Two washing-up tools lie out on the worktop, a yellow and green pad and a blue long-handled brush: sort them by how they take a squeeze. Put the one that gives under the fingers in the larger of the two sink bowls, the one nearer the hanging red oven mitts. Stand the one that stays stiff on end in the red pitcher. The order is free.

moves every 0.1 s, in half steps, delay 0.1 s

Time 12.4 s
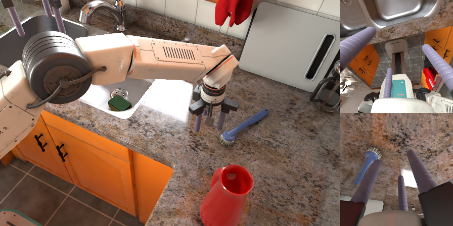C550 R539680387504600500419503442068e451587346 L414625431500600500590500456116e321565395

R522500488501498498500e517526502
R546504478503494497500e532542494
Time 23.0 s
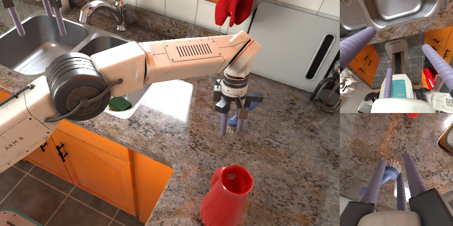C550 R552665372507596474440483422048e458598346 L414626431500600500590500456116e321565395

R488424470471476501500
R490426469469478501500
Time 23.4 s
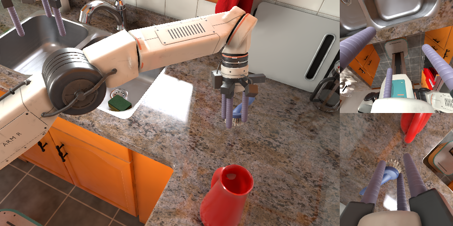C550 R551651367511589457453466418048e457597348 L414625431500600500590500456116e321565395

R491426465471476501500e475482516
R489424466471476499500
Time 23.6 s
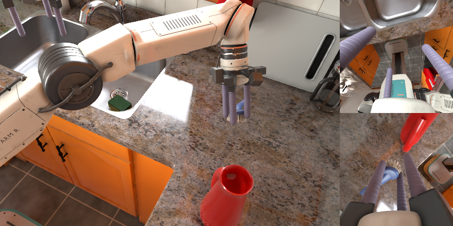C550 R551641362516583447463455419048e453593350 L414626431500600500590500456116e321565395

R490426468471478499500
R492426467471478501500
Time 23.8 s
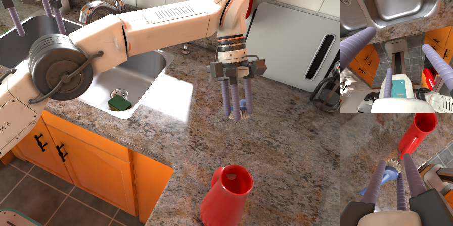C550 R550635360520578441469448420048e451591351 L414625431500600500590500456116e321565395

R493428465469476501500
R495428464471476501500
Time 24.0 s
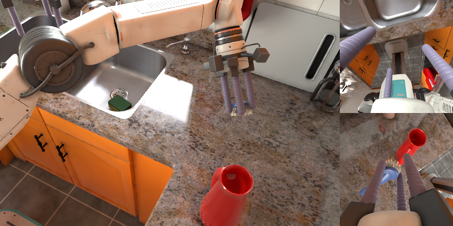C550 R550625355527569433478437426048e445585351 L414625431500600500590500456116e321565395

R494426467471476501500
R493424465471476499500
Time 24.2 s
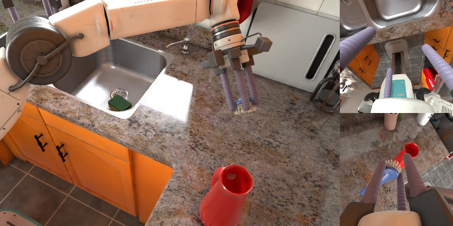C550 R550619352531564430484431430048e443582351 L414626431500600500590500456116e321565395

R493426465471478499500
R493428465471478501500
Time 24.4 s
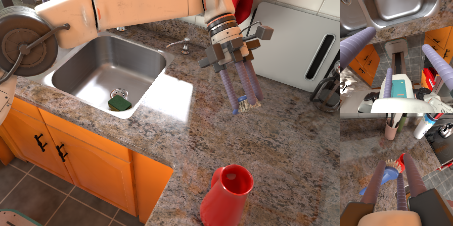C550 R550611349538556426490423437048e438577351 L414625431500600500590500456116e321565395

R495428464471476501500
R495428462471476501500
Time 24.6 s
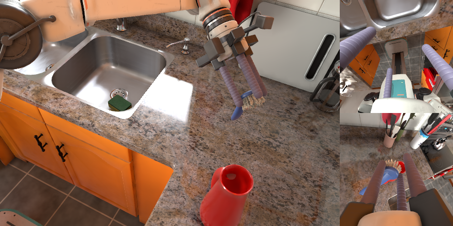C550 R549602344546546424497415447048e431570349 L414625431500600500590500456116e321565395

R495428462471476501500
R495430462471476501500
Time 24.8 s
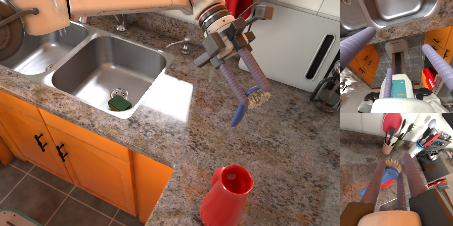C550 R549596341551539423501411455048e428568348 L414625431500600500590500456116e321565395

R492430461471478501500
R491432457471478501500
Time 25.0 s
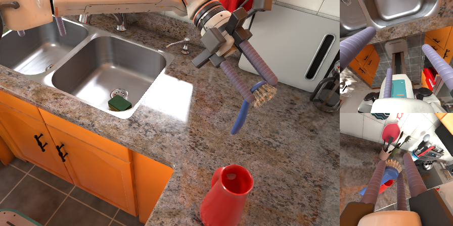C550 R549588337557531424505406465048e423563346 L414625431500600500590500456116e321565395

R493436456471476501500
R492442451473476500500
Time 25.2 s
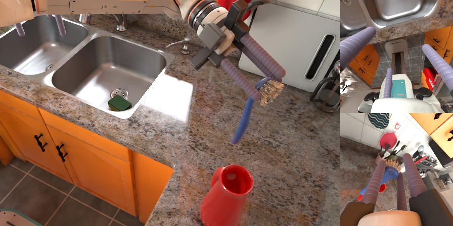C550 R548581332564523427508403477048e417559342 L414625431500600500590500456116e321565395

R489452447475480500500
R487480450485488500500
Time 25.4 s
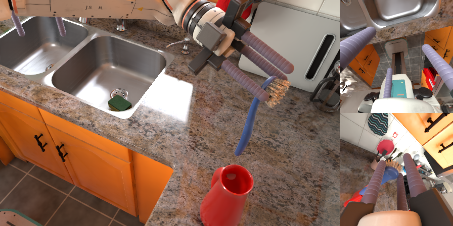C550 R548574325571515431510401490048e409553335 L414625431500600500590500456116e321565395

R488508462
R493512479
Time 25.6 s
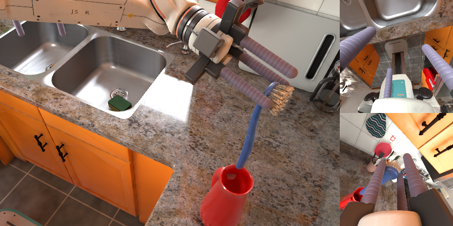C550 R547575321573513433511401492048e408552334 L414625431500600500590500456116e321565395

hold
R494498500
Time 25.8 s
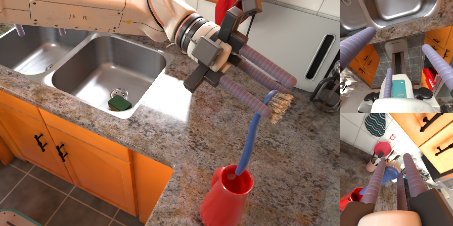C550 R547576320573513432511401492048e407551333 L414626431500600500590500456116e322565395

hold
hold
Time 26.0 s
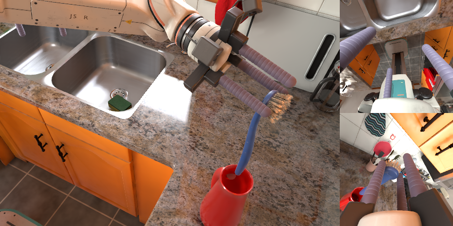C550 R546576320572513432511401492048e407551333 L414626431500600500590500456116e322565395

hold
R498496499
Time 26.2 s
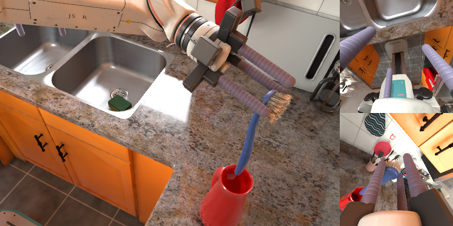C550 R546576319572513432511401492048e407551333 L414625431500600500590500456116e321565395

hold
hold
